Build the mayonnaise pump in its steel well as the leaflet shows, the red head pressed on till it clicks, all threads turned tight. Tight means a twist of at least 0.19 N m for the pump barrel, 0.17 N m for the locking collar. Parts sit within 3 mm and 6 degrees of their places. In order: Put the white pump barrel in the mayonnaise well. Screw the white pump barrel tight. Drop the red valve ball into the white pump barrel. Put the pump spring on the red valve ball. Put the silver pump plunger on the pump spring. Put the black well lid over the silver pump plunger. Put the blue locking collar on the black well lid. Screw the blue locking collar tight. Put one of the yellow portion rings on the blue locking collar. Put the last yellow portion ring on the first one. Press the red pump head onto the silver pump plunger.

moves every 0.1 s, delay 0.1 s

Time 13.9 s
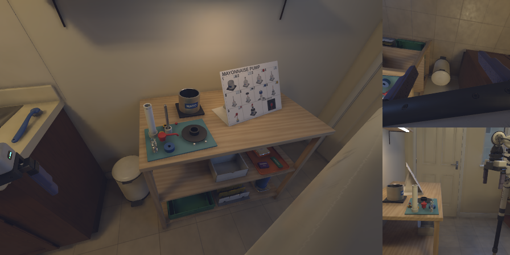C541 R417579282500600500418499443110e422545195

hold
R500497500
R500490500e500491500
R500482500e500482500
R500476500e500477500
R500475500e500477501
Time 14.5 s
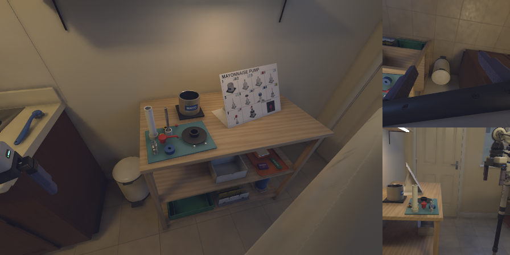C541 R417578282499600500418499443110e422545195

R500477500e500478500
R500483500e500480499
R500491500e500486499
hold
hold
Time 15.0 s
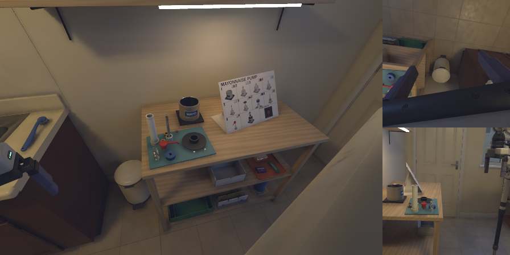C541 R417580282500600500418499443110e422545195

hold
hold
hold
B501498499
B504494496
B508488492
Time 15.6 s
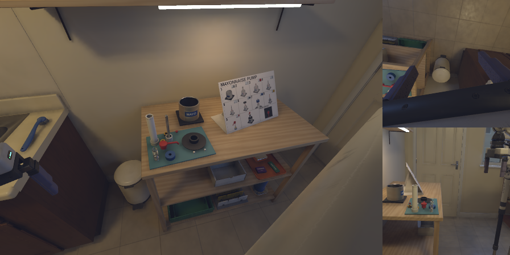C541 R417579282500600500418500443110e422545196

B512482488
B516477484
B519472481
B522468479
B524465476
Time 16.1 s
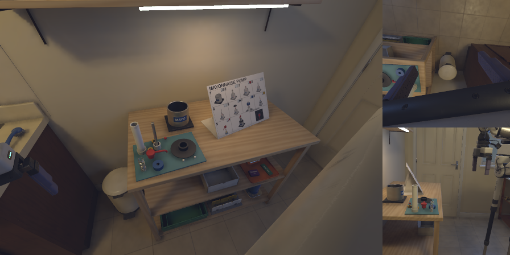C541 R417579282500600500418500443110e422545195

B526462474
B527459472
B528457472
B529457471
B529457471
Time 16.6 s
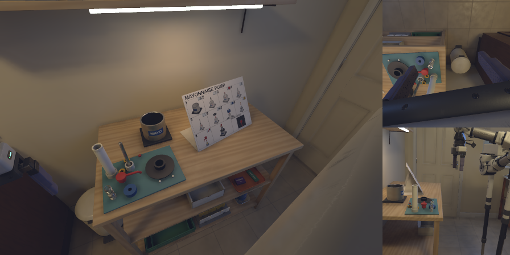C541 R417579282499600500418499443110e422545195

B528458472
B527460473
B525462474
B523465476
B521469479
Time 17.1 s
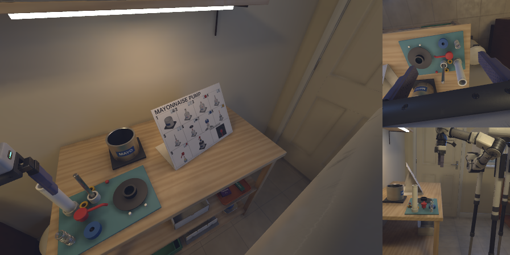C541 R417579282500600499418499443110e422545195

B518474482
B515478485
B511483489
B507489493
B503495497
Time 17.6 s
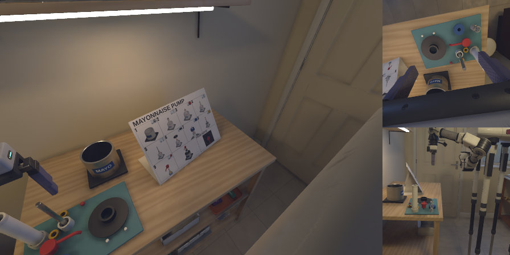C541 R417579282499600499418499443110e422545195

hold
hold
hold
hold
R489501502500492500460
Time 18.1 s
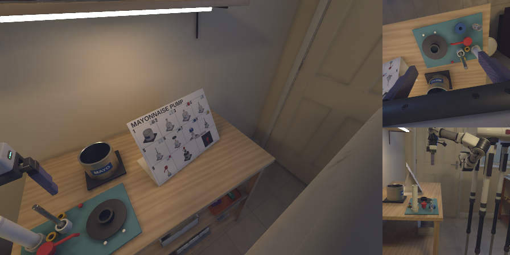C541 R417579282500600500418499443110e422545195

R477501503500482500460
R468502504500472500460e496498507
R465503505500466500460e493502509
R465504505500463500466e492503510
R467504505500463500500e493502510
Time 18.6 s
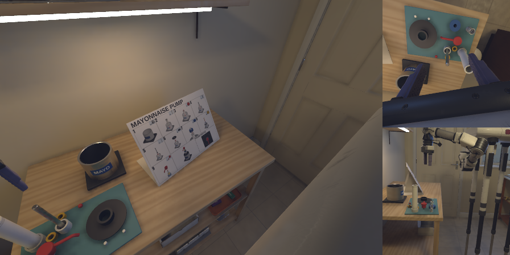C541 R401581284500600499458500409070e420544199

R469506505500463500500e493502509
R471508504500462500500e496498509
R473510504500462501500e493506508
R474512504500463501500e491511508
R475516504500463500500
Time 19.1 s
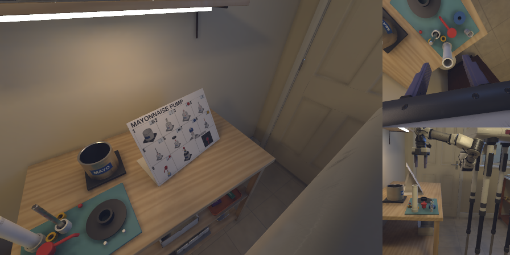C541 R385585286500600500526500404057e416547204

R476519504500462500500
R479522503500462501500
R481525503500462501500
R483530502500463500500
R487533502500465500500
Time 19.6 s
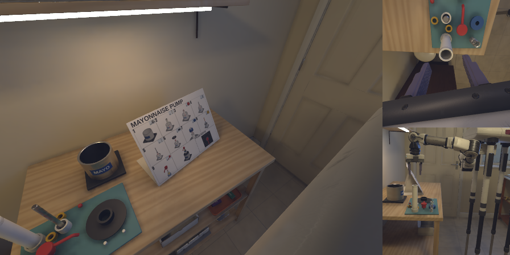C541 R374598288501600500583499444057e414548207

R492531501500473501500
R497524501500483501500
R499513500501492500500
hold
R500500500500500500500
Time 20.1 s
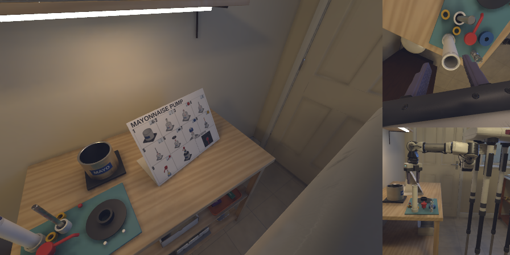C541 R372609288500600500595500470057e413550207

hold
R501500500
R503502496
R504505493499500501500
R503512494
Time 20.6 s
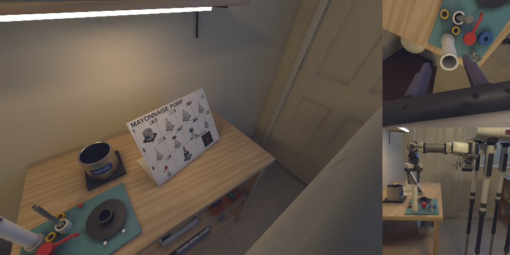C541 R373610287500600499595500470057e413550206

R501520498
R500525500
R500525500
R500522499
R500518500
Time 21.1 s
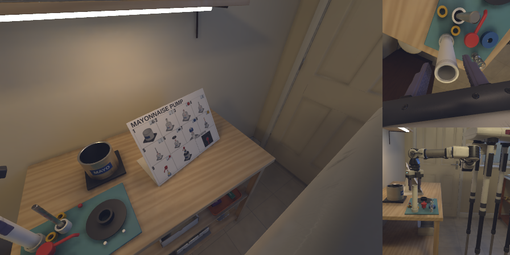C541 R373621286499600499595500470057e412555205

R500510500
R500504500
hold
hold
R500499500500500500466
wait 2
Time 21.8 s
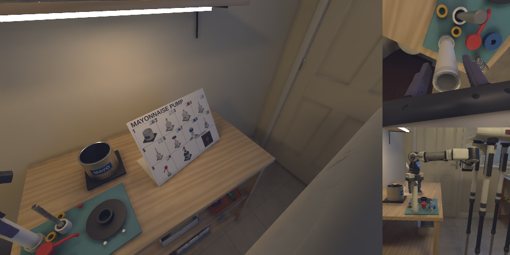C541 R373624286500600499595500470057e412557205

hold
hold
hold
hold
hold
R500488500
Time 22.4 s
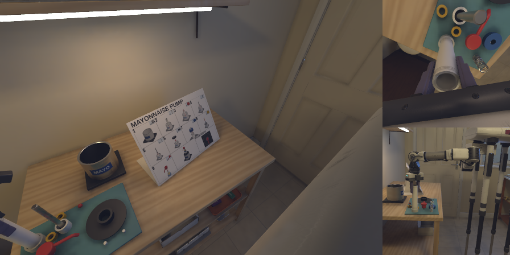C541 R373624286500600499595500470035e412557205

R500475501500498500500
R501467505500491500500
R502465512500483500500e499489510
R504467524500474500500e494493519
R506470534500468500500e493488528
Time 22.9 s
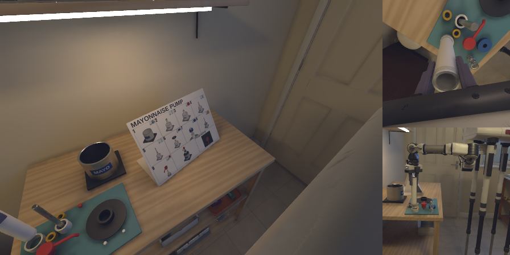C541 R374608291500600499600500494035e411551210

R507474538500465500500e492490532
R508478538500463500500e491496532
R508483537500463500500
R508486536500463500500e495495531
R509487536501463500500e495500530
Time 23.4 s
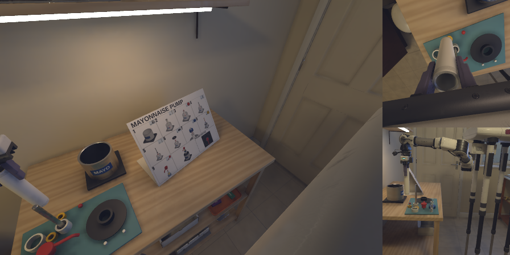C541 R378597311500600499581501558035e407547227

R510488536501463500500e497496531
R511489535500463500500
R512490535500463500500e500495532
R514491536500463500500e499502532
R515493536500463500500e502498533
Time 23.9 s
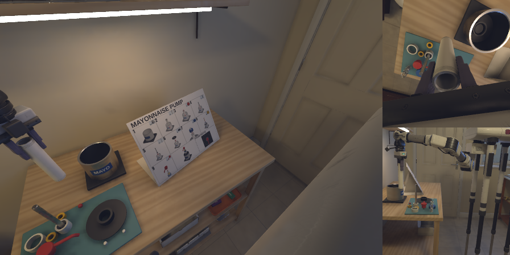C541 R384591331500600500526500597035e407545244

R517494537500463500500
R520495538500463500500e505498535
R523500541500464500500e503506537
R523506541500466500500e505505537
R518508534500474501500
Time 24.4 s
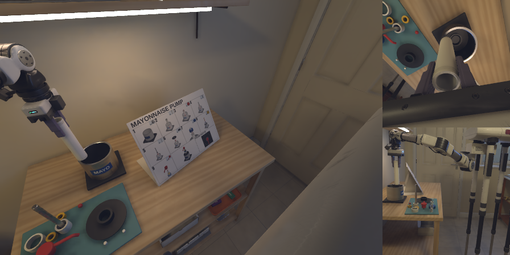C541 R395591352500600500460500592035e409545264

R512507524500484501500
R506504512500492500500
hold
hold
hold
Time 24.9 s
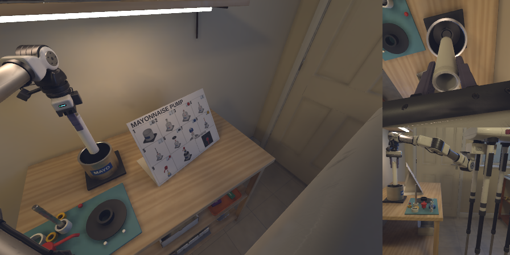C541 R398593359500600500446500584035e411546270

R500499500
hold
R499503500
R498510501
R498519501
R499528501
R499534500
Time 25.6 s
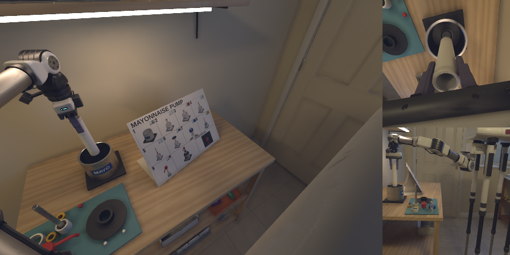C541 R398599359500600500446500584035e409549270

R499537500
R500532500
R500523500
R500513500
R500505499
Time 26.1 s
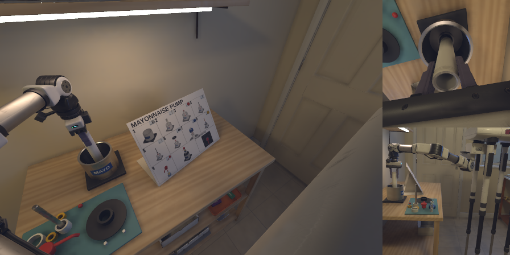C541 R398615359500600500446500584035e407555269

hold
hold
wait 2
R500500500
R500502500
R500505500
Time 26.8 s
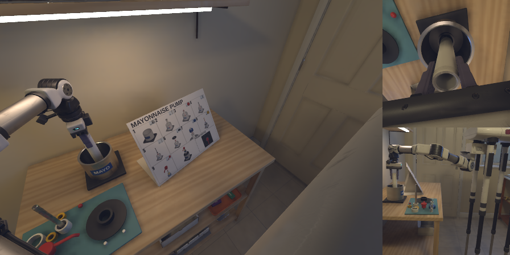C541 R398616359500600500446500584035e407555269

R500506500
R500506500
R500505500
R500505500
R500505500
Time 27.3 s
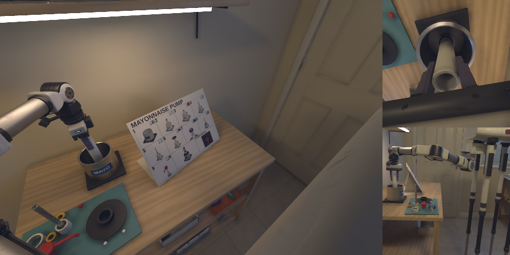C541 R397619359500600500446500584035e406557269

R500506500
R500506500
R500506500
R499500500
hold
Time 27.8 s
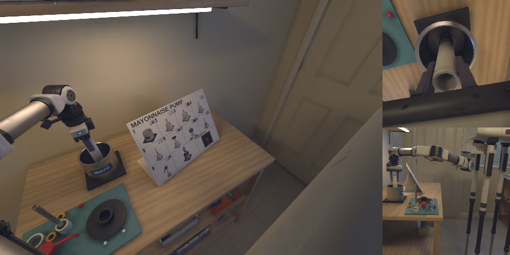C541 R398620359500600500446500584035e406558269

hold
hold
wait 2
R498500500500507500500
R498501500500522500500
R498501500500536500500
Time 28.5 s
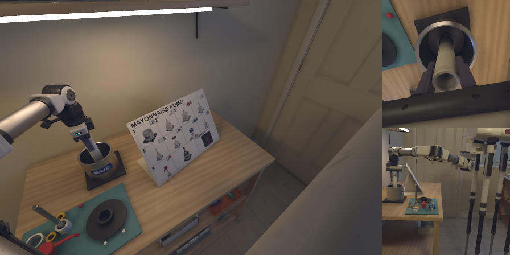C541 R398620359500600500454500589035e406558269

R498501500500544500500
R498501500500547500500
R498501500500548500500
R498502500500548500500
R498501500500548500500
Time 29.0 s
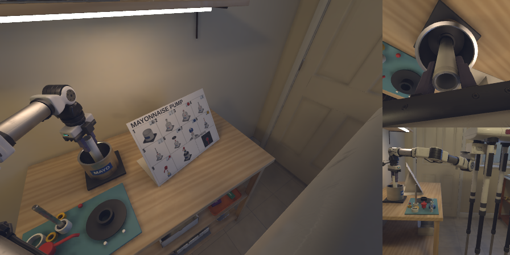C541 R398620359500600499533501594035e405561269

R498501499500548500500
R498501499500548500500
R498502499500548500500
R498501499500548500500
R498501500500548500500
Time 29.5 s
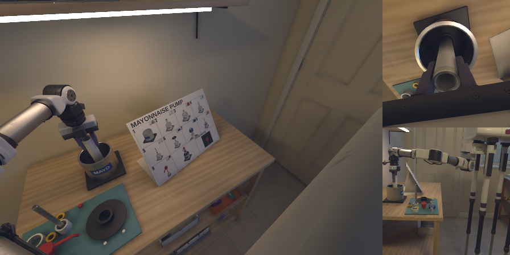C541 R398620359500600499594501534035e405564269

R498501500500548500500
R498502499500548500500
R498502499500548500500
R498501499500548500500
R498501499500548500500
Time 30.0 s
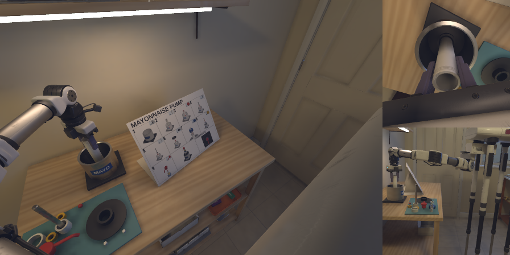C541 R398621359499600499586501448035e404566269

R498501499500548500500
R498501499500548500500
R498501500500549500500
R498501500500549500500
R498502499500548500500
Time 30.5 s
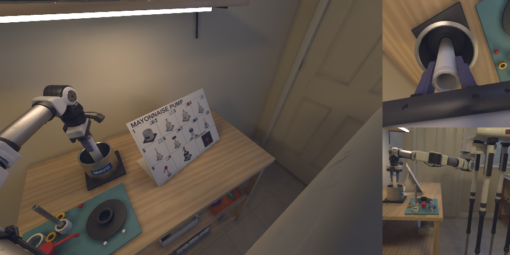C541 R398621359499600500513500401035e404568269

R498501499500548500500
R498501500500548500500
R498501500500548500500
R498501500500547500500
R498502500500544500500
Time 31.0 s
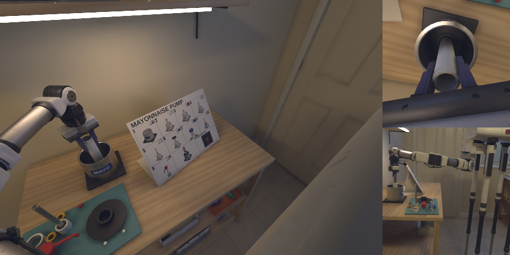C541 R398621359499600500432500427035e404570269

R498502499500536500500
R498502500500520500500
R498501500500507500500
hold
hold
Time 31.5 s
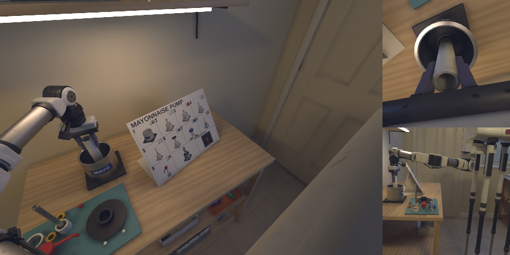C541 R398621359499600501408500461035e403570269

R500500500
hold
hold
hold
R499500500500500500510
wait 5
